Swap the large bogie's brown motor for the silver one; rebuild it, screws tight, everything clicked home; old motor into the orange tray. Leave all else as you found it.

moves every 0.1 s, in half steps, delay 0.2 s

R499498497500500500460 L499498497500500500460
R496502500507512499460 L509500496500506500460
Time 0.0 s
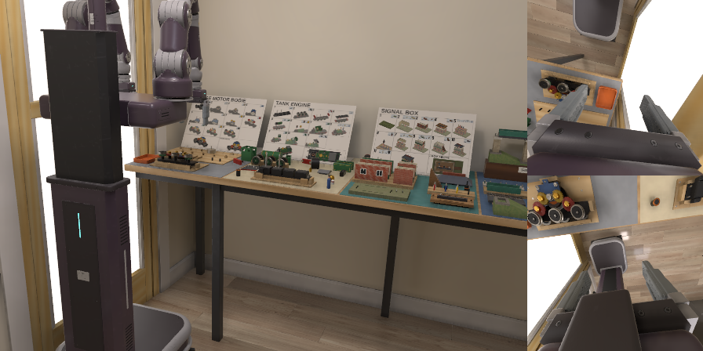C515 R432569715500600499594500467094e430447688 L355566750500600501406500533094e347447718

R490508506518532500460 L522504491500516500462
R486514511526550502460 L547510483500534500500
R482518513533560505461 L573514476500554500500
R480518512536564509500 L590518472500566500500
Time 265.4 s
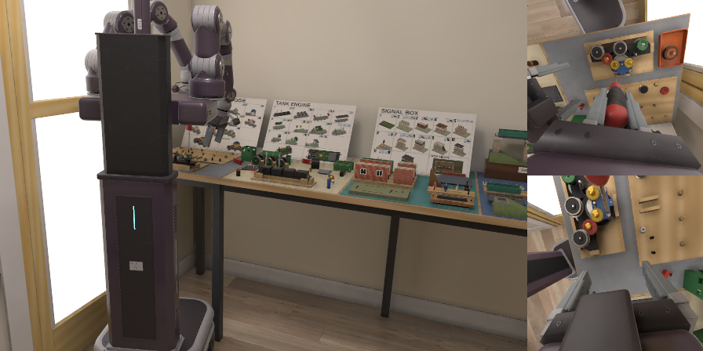C515 R445598758472595511538500593094e456481719 L421574772500600500420500559030e392465736

L496498498500382500500
L496498498502382501500
L497498496502382501500
L497498496500382500500
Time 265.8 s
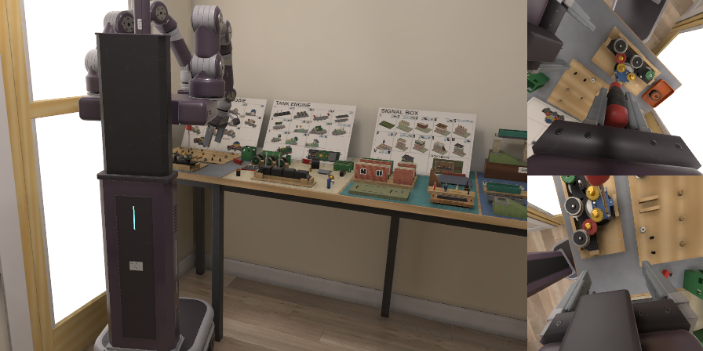C515 R445598758472595511538500593094e456481719 L420574772500600500403500477030e392465736

L497498496500382500500
L499498497502390501500
L499498497502430501500
L499496497500472500500
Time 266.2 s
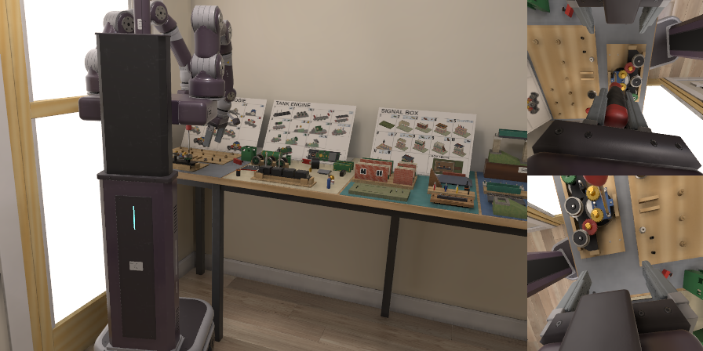C515 R445598758472595511538500593094e456481719 L420574772500600499454499411030e391465736

hold
hold
L496500498
L494504499
L495510497
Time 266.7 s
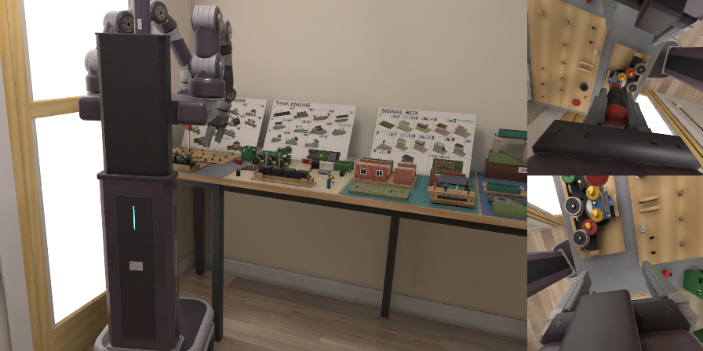C515 R445598758472595511538500593094e456481719 L420574772500600499474499403030e391465736

L498512499500508500500
L500508500501548498500
L501504498501592498500
L501504498501616498500
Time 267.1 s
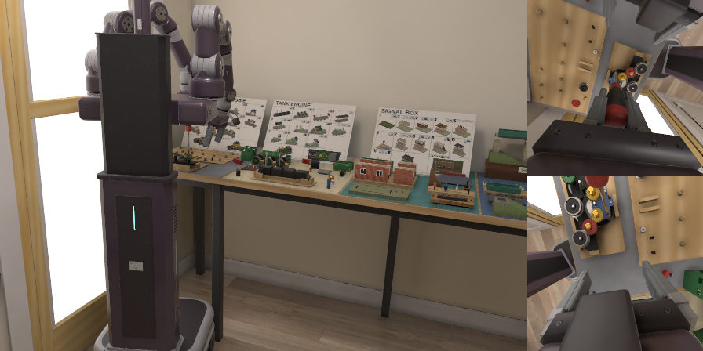C515 R445598758472595511538500593094e456481719 L419576772500600499472499404030e392466736

L500504500500622500500
L500504500500622500500
L500504500500622500500
L498504499501622498500
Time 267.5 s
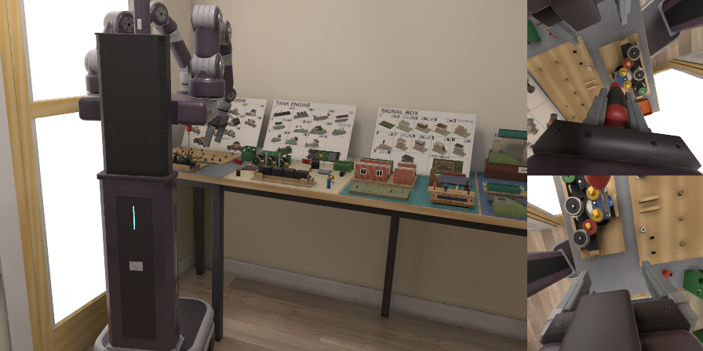C515 R445598758472595511538500593094e456481719 L420576772500600500414499449030e392466736

L498504499501622498500
L499504497501622498500
L501504498502622501500
L501504498502622501500
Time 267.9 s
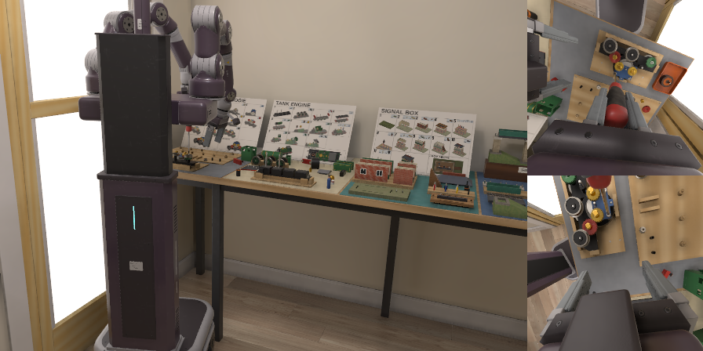C515 R445598758472595511538500593094e456481719 L420576772500600500406500535030e392466736

L499506497501620498500
L498504499501622498500
L498504499501622498500
L498504499503622499500
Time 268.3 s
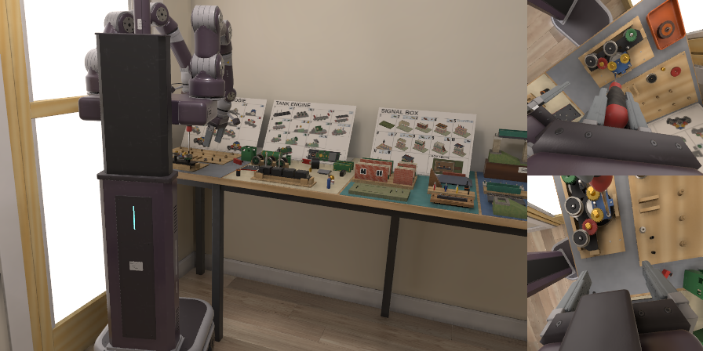C515 R445598758472595511538500593094e456481719 L421576772500600499467501594030e392466736

L499504497503622499500
L498504499504622497500
L496504498502622496500
L496504498502622496500
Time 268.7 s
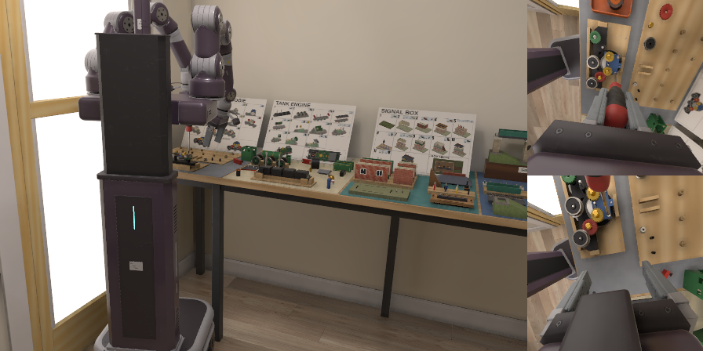C515 R445598758472595511538500593094e456481719 L421576771500600499552501585030e392466736

L498504499504622497500
L498504499501622498500
L497504501501612498500
L498496499502562496500
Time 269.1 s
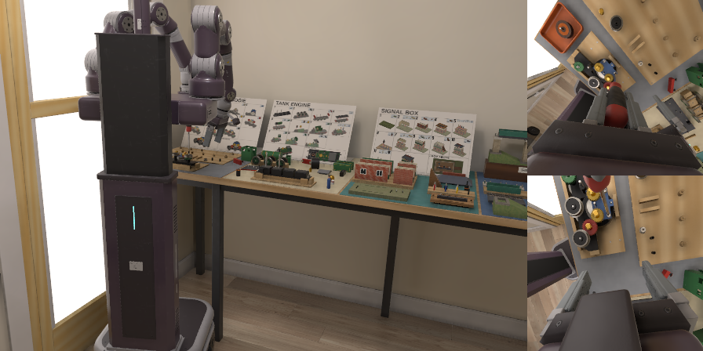C515 R445598758472595511538500593094e456481719 L420576771500600499599500514030e392466736

L500488500504504497500
L502486501503444499500
L501492498503404499500
L499496497500386500500
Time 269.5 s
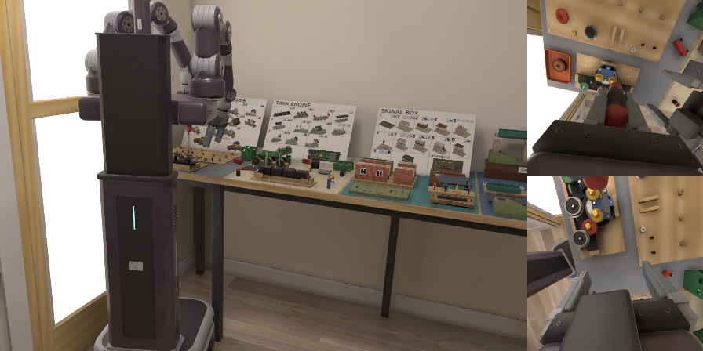C515 R445598758472595511538501593094e456481719 L420575771500600499595500469030e392465736

L500498500500384500500
L500498500499382502500
L500498500501382503500
L498498499502382501500
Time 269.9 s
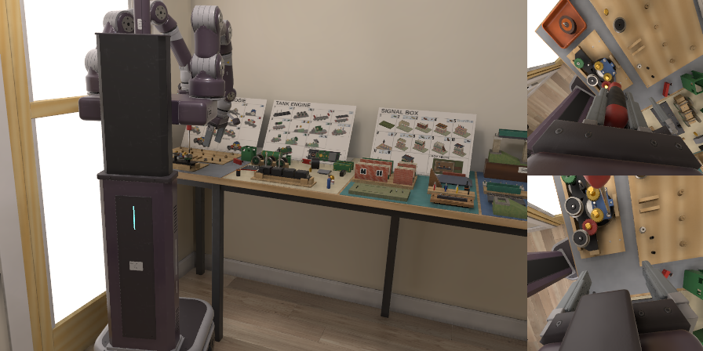C515 R445598758472595511538500593094e456481719 L421574771501600500590499544030e392465735

L498498499502382501500
L497498501500382500500
L497498501500382500500
L497498501500382500500
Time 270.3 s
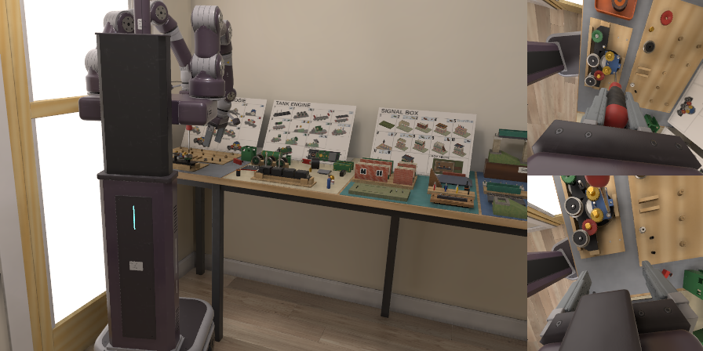C515 R445598758472595511538500593094e456481719 L421574772500600500525500597030e392465735

L498498499502382501500
L496498498502382501500
L496498498500384500500
L496498498500382500500
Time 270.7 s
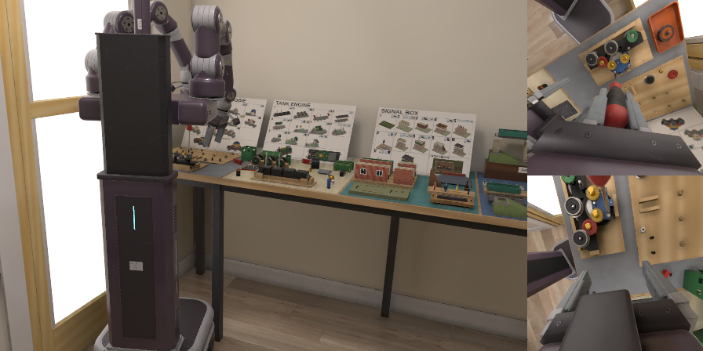C515 R445598758472595511538500593094e456481719 L421574772500600500442500582030e392465736

L496498498500382500500
L497498496502382501500
L497498496502382501500
L497498496500382500500
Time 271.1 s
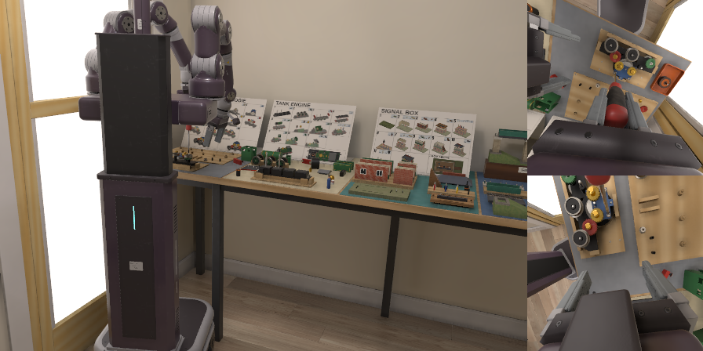C515 R445598758472595511538500593094e456481719 L420574772500600500400500509030e392465736

L497498496500382500500
L497498496502382501500
L497498496502390501500
L499498497500430500500
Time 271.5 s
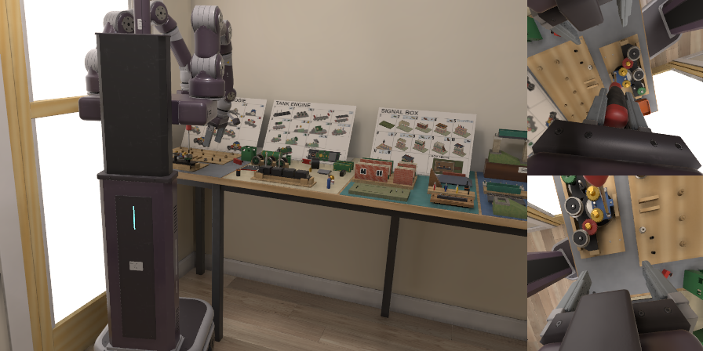C515 R445598758472595511538500593094e456481719 L420574772500600500429499430030e391465736

L499498497500474500500
hold
hold
L496498500500500500500
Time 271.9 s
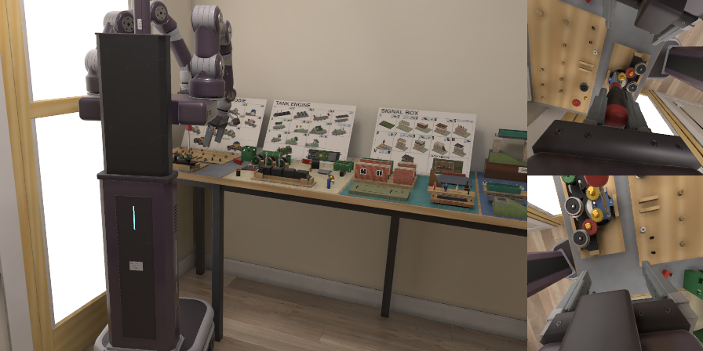C515 R445598758472595511538500593094e456481719 L420574772500600499474499404030e392465736

L494502499
L496508500
L498512499500506500500
L498508499500548500500
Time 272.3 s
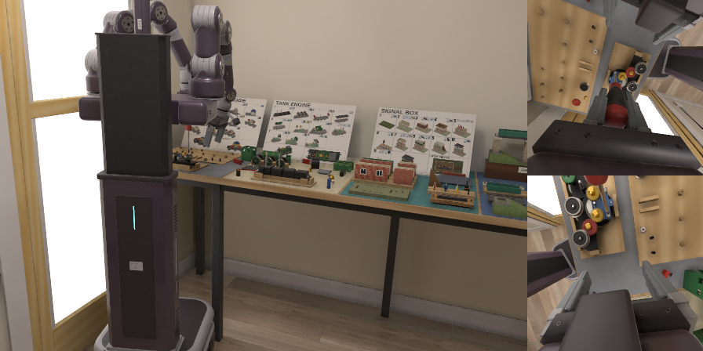C515 R445598758472595511538500593094e456481719 L419575772500600499474499404030e391465736

L498504499501594498500
L498506499501616498500
L500506500500620500500
L501506498500622500500
